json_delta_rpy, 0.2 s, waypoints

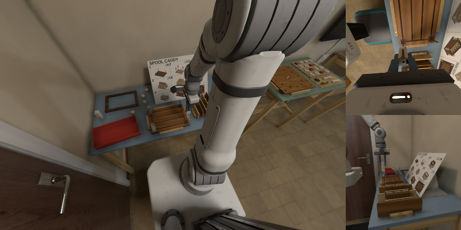R 389 -67 184, 0 -1 -100, 100 -2 0, 24. Base. Camera -8 132 738, 54 -15 -83, -26 -97 0

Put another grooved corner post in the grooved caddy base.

{"arm": {"position": {"x": -1.2, "y": 0.8, "z": -10.2}, "rotation": {"roll": 0.1, "pitch": 0.4, "yaw": 0.8}, "grip": 0.00}, "base": {"forward": -0.1, "left": 0.0, "turn_left": 0.0}}
